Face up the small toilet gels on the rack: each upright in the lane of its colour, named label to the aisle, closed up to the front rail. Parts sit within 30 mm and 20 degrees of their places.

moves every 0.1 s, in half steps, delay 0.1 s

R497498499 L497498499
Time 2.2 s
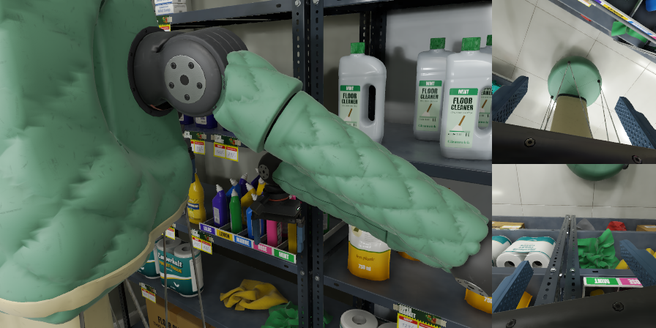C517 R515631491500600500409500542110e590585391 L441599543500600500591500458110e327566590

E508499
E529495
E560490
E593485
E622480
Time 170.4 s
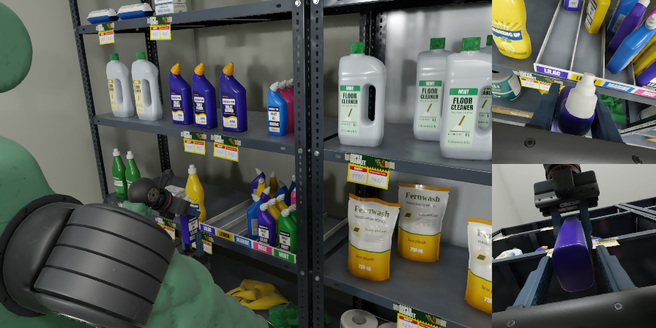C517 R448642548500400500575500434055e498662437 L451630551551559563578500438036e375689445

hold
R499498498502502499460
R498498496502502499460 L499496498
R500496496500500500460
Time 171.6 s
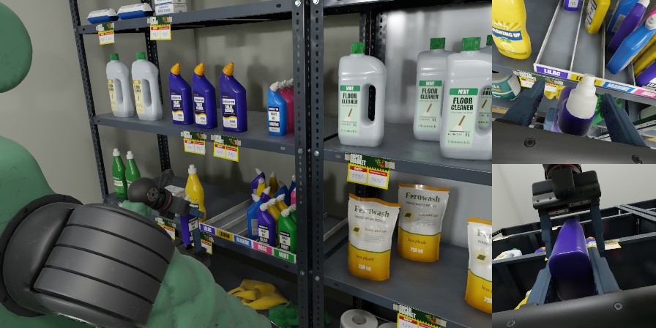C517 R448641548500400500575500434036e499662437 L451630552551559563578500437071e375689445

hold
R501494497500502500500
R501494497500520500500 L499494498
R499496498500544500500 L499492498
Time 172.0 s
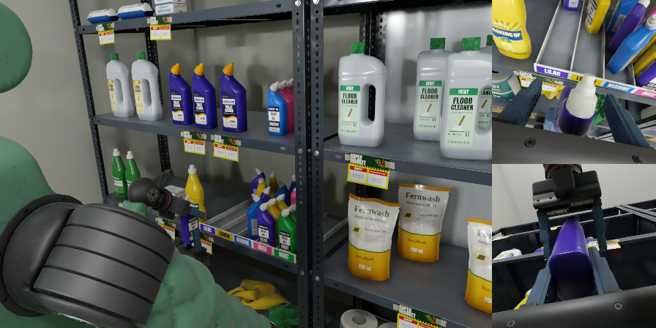C517 R448641548500400500573500432036e499662437 L451630552551559563578500437077e375689445

R499496498500572500500e471514497 L499492498
R499496498501592502500
R498496496500600500500
R498496496500604500500
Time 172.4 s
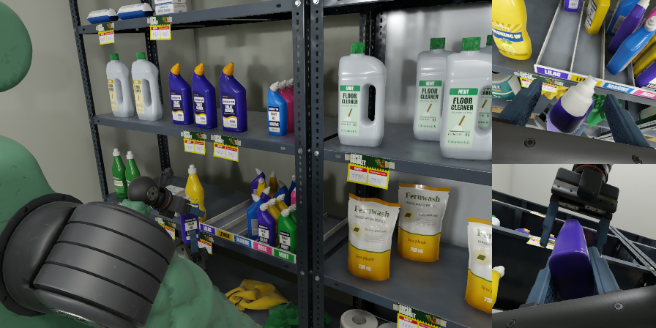C517 R448641548500400500526500403036e495665435 L451629552551559563578500437077e375688445

R501496497500602500500e461522490
R501496497500600500500
R499496498500582500500
R501494497501558502500
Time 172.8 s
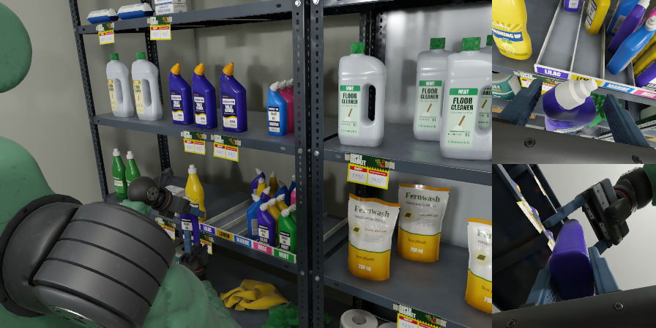C517 R448641548500400500454500411036e488671430 L451629552551559563578500437077e375688445

R501496497501532502500
R499496498
R499496498500502500500
L502496499501500502460
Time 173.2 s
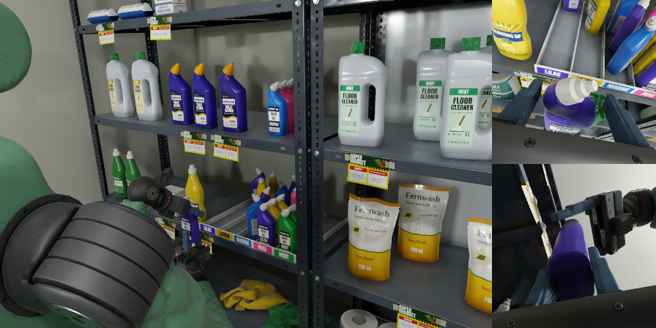C517 R448641548500400500437500422036e484673429 L451629552551559563578500437077e375688445

L501496497501500502460
L501496497500500500460
L501498497500502500460
R501494497 L501498497500502500490
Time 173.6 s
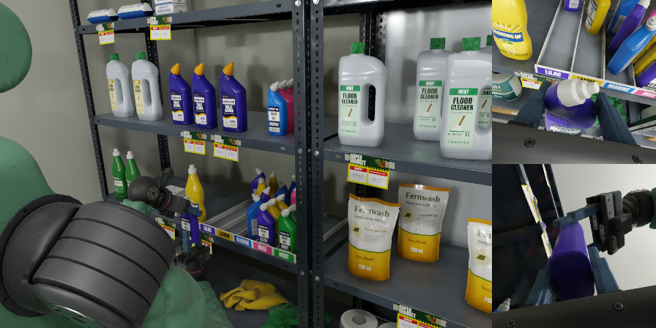C517 R448641548500400500437500423036e484673429 L451629552550559563578500437056e375688446

L499498498500500500490
R501494497500498500519 L501498497500500500490
hold
hold
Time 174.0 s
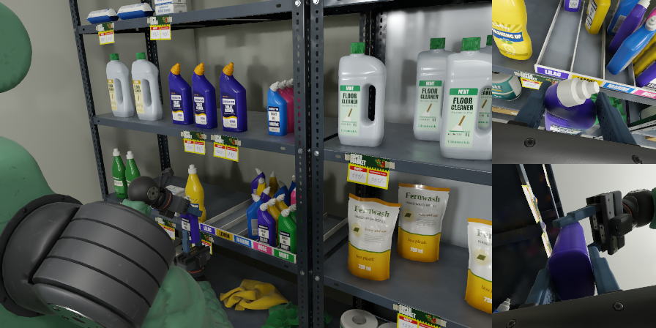C517 R448641548500400500437500422037e484673429 L451629552550559563578500437056e375688446

L499496498
R499502498
R499528498
R501558497
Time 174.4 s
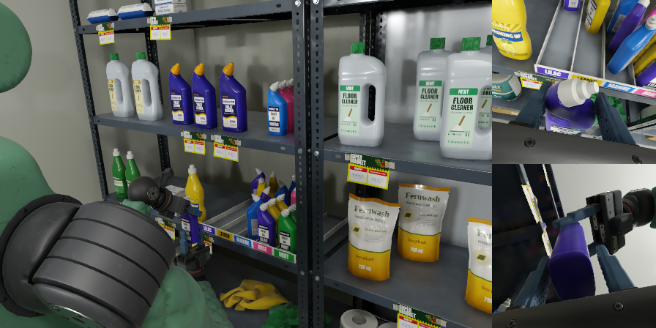C517 R448641548500400500437500422055e484673429 L451630552551559563578500437055e375688446

R501576497
R501574497e471488526
R498544496
hold
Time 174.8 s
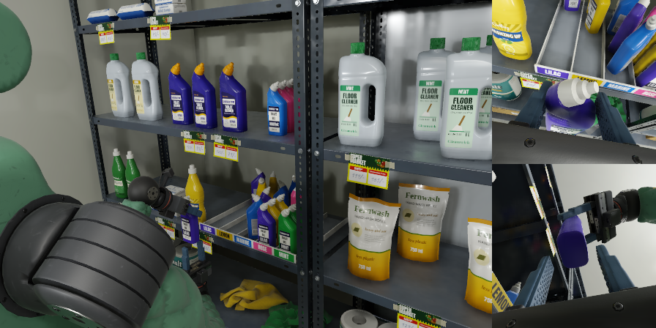C517 R447656548500400500437500422055e479673431 L451629552551559563578500437055e375688446

hold
hold
L515490508502500499500
L531486522503500496500
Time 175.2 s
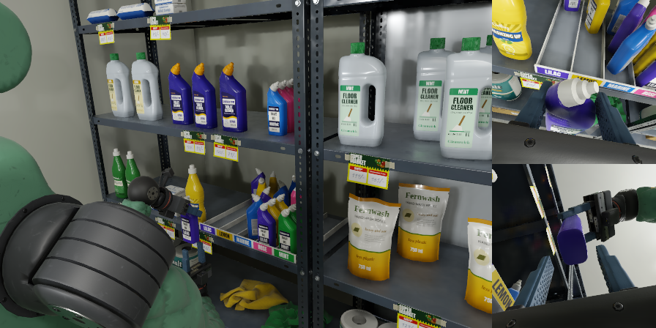C517 R447658548500400500437500422055e478672432 L451629552551559563578500437055e375688446

L550484537503500496500
L564482546504500498500
L574482552505500497500
L576488553506500495500
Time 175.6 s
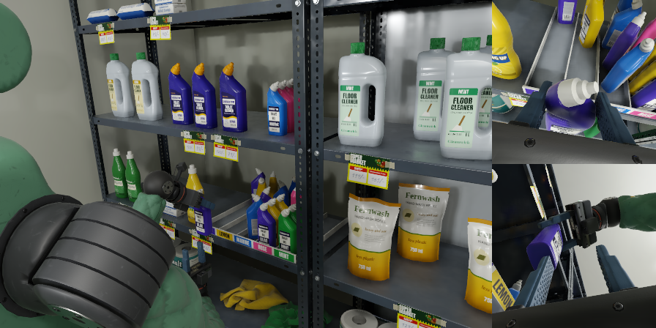C517 R448658548500400500437500422055e478672432 L462627561552557564578500437055e381684452

L575496551
L566506547
L549520531e528482515
L535534516496500502500e520490503
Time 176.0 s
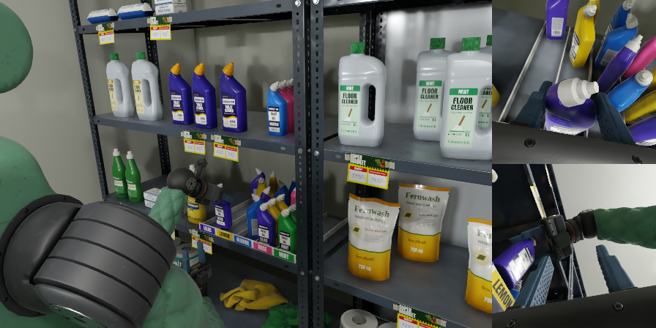C517 R448658548500400500437500422055e478672432 L476627572553554565578500437055e389679459

L517538503494500505500e509496500
L504536496494500505500
L499524494496500504500
L498510496499500503514
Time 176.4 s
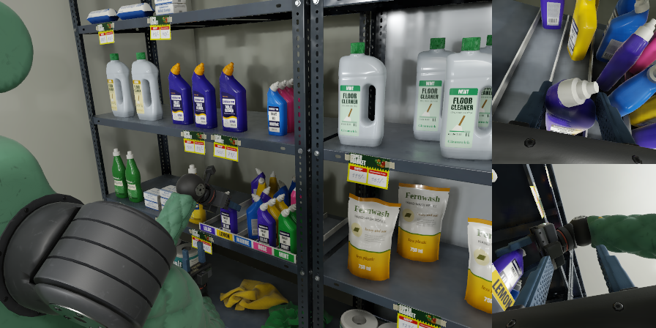C517 R448658548500400500437500422055e478672432 L481636574551558563578500437055e391678458

hold
hold
hold
hold
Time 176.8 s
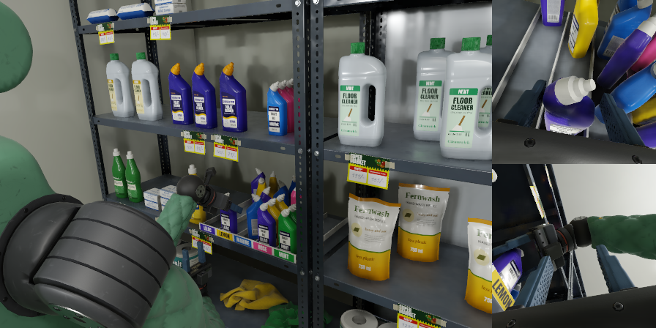C517 R448658548500400500437500422055e478672432 L481637573551559563578500437069e391679458

hold
L492490484500502500500
L480484470498504501500
L463480467498504501500
L451480473498504501500
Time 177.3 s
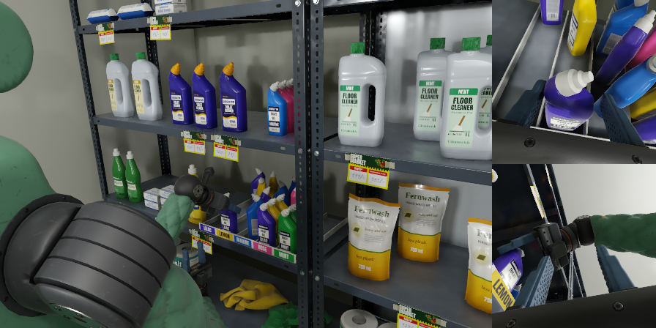C517 R448658548500400500437500422055e478672432 L479636572551559562577500436069e390679457

L441482490496502502500
L435486508496502502504
L437492530496500502500
L445494541
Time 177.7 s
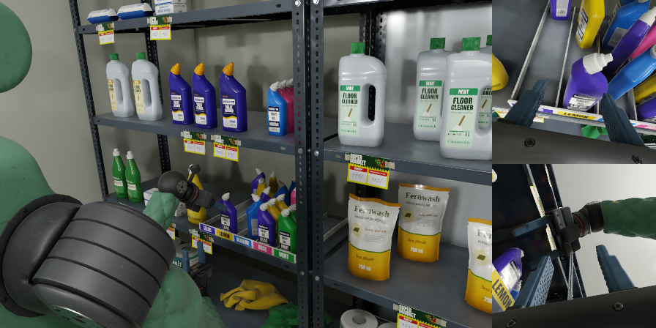C517 R448657548500400500437500422055e478672432 L467633568552561560576500435069e383681458

L466494553499498503500
L490494559499498503500
L521498563500496500500
L543500568e537464542
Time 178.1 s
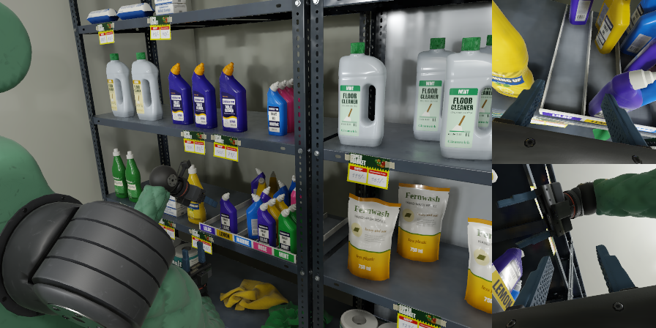C517 R447658548500400500437500422055e478672432 L459632580551562559576500435073e380679465

L561502572
L571502574502498499500
L575508577504498498500
R501496497 L576512576
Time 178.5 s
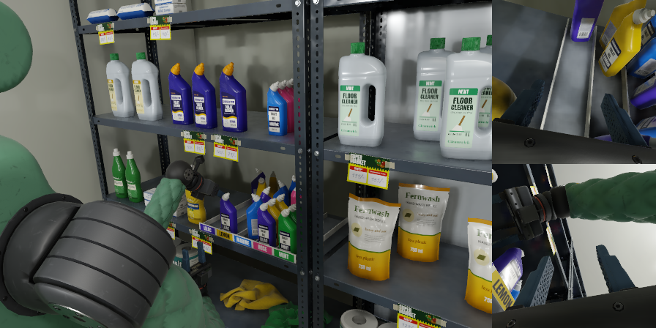C517 R448658548500400500437500422055e478672432 L470633596550562560577499437073e388671474

L572512576500502500500
L568508573499504503500
L559504569497506504500
L551500561494506505500
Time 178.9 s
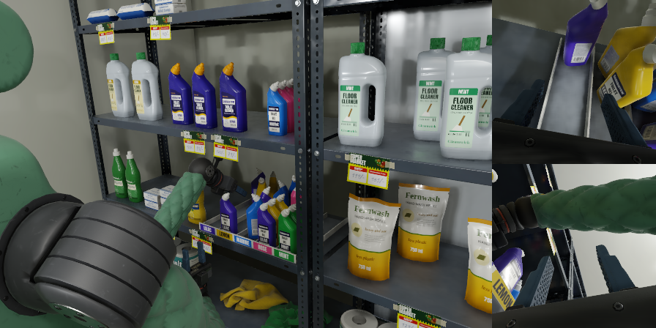C517 R448658548500400500437500422055e478672432 L486637613550562560577500436073e396659485

L538496548494504505500
L527494531496502504500
L514494515
hold
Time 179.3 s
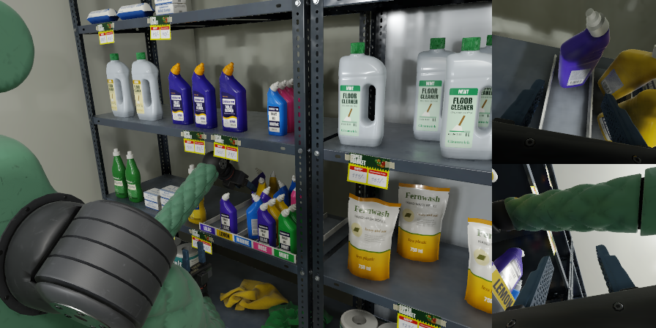C517 R448658548500400500437500422055e479672432 L494638623550566556575500434073e401647495

hold
hold
L513498513504500498500
L529500530506500495500
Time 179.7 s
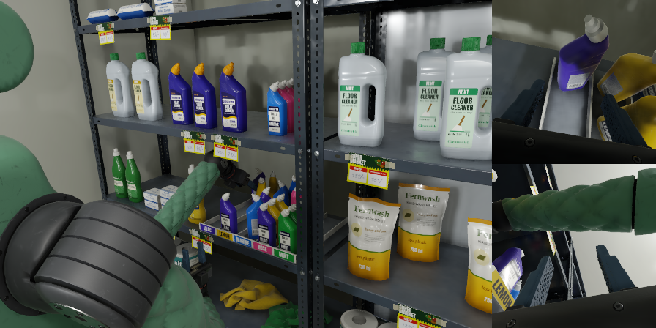C517 R448658548500400500437500422055e479672431 L495637625550567556575500433073e402646496

L542500544508500494500
L545502549508500494500
L544500547508500494500
L537500537506500495500
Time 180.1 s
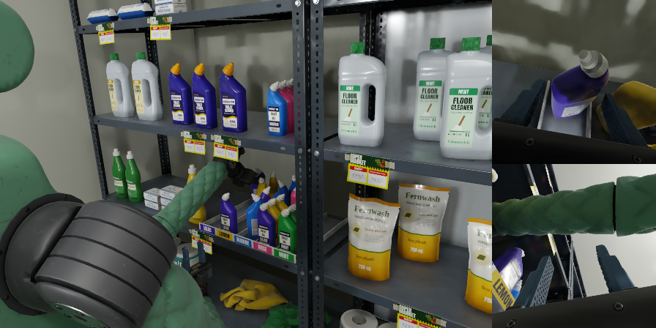C517 R448658548500400500437500422055e479672432 L503638634552562559575500433073e406638500

L522498520504500496500
hold
L500496496
L501494497500500500460
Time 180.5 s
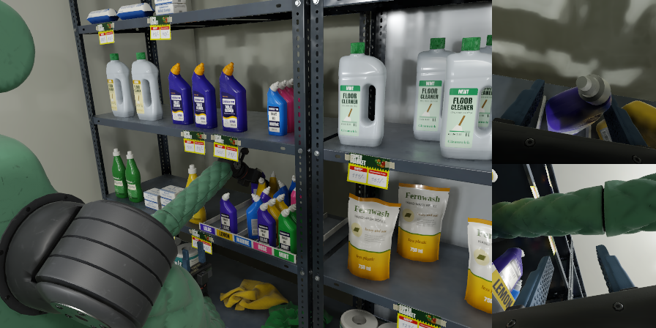C517 R448658548500400500437500422055e479672431 L508639639554559560575500433073e408632503

L501496497500500500460
L499496498500500500460
L498496496500500500460
L498496496500500500490
